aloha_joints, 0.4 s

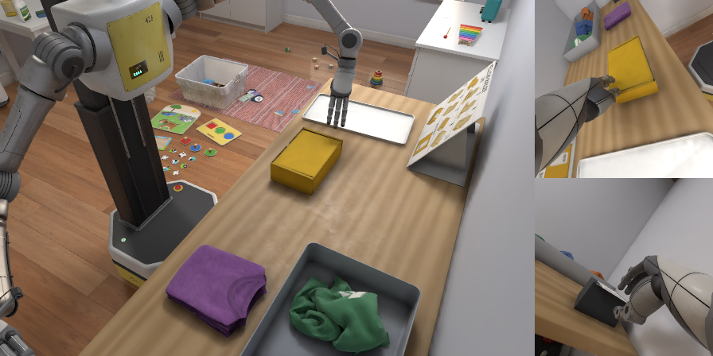R joints -14 47 17 64 -7 35 55, 473 -774 842, 81 -9 -57, 57 -6 82, 33, tips 15 26 134, 26 75 135, 7 75 135, -11 43 72. L joints 88 67 -121 73 -29 47 96, 653 354 893, -6 20 -98, -28 94 21, 39, tips 30 -105 101, 29 -155 105, 5 -165 111, -19 -156 106. Torso joints 703. Base. Camera 1016 -789 1633, -36 64 -68, 87 49 0
[1.544, 1.162, -2.114, 1.273, -0.512, 0.820, 1.684, 0.38, 0.030, -0.105, 0.101, 0.029, -0.155, 0.105, 0.005, -0.165, 0.111, -0.019, -0.156, 0.106, -0.248, 0.813, 0.302, 1.111, -0.124, 0.619, 0.955, 0.31, 0.015, 0.026, 0.134, 0.026, 0.075, 0.135, 0.007, 0.075, 0.135, -0.011, 0.043, 0.072, 0.703, 0.000, 0.000, 0.000]

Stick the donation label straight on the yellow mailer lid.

[1.543, 1.162, -2.114, 1.271, -0.511, 0.820, 1.682, 0.38, 0.030, -0.105, 0.102, 0.029, -0.155, 0.105, 0.005, -0.165, 0.111, -0.019, -0.157, 0.105, -0.225, 0.817, 0.290, 1.096, -0.124, 0.614, 0.953, 0.31, 0.015, 0.027, 0.134, 0.026, 0.075, 0.135, 0.007, 0.075, 0.135, -0.011, 0.043, 0.072, 0.703, 0.000, 0.000, 0.000]
